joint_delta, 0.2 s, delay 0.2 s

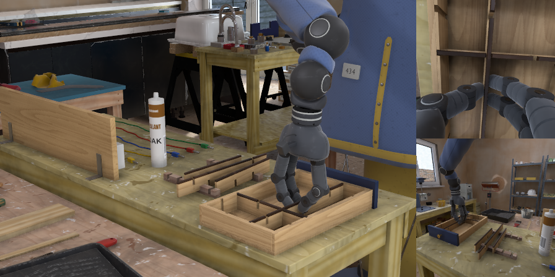R joints 126 -8 -125 92 -54 35 -81, 707 203 43, 0 -8 -100, -1 -100 8, 0, tips 0 -12 176, 15 11 177, -15 11 178. Torso joints 452. Camera 1707 989 550, -66 -70 -28, -72 69 -2

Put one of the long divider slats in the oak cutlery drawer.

R498499499499500500500508t500495500i500504500m500504500
